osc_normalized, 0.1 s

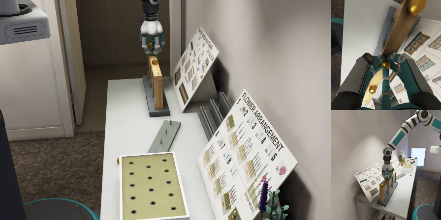R 656 151 198, 0 -1 -100, 62 -79 0, 19, tips 0 -17 147, 17 -5 147, 10 15 147, -10 14 147, -16 -5 147. Base. Camera -77 -1439 784, 40 80 -45, 89 -46 -2

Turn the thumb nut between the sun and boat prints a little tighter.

[0.000, 0.004, 0.000, -0.001, 0.002, -0.028, 0.96, 0.000, 0.000, 0.000, 0.000, 0.000, 0.000, 0.000, 0.000, 0.000, 0.000, 0.000, 0.000, 0.000, 0.000, 0.000, 0.000, 0.000, 0.000]
